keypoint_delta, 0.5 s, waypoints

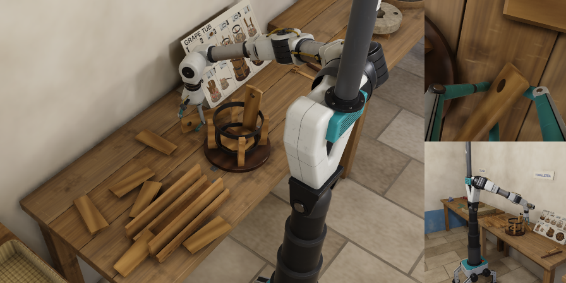R -71 1451 1516, 0 100 0, -59 0 81, 3, tips 0 -16 196, 4 0 196, -5 0 196. Base. Camera 1459, 0 71 70, 100 0 0

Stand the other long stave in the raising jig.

R498490500516500478485500520t500491504i516511504m485511504 B500500500
